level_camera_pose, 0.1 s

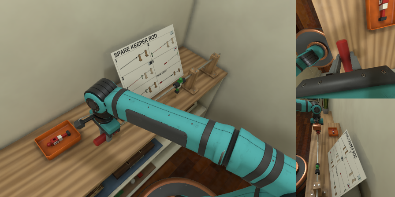R -93 681 405, -1 100 0, -71 -1 70, 28. Base. Camera 799, 7 75 66, 100 -10 0
R477670351499600500429499570028 B500500500

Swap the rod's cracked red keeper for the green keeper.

R478670353500600500429500570000
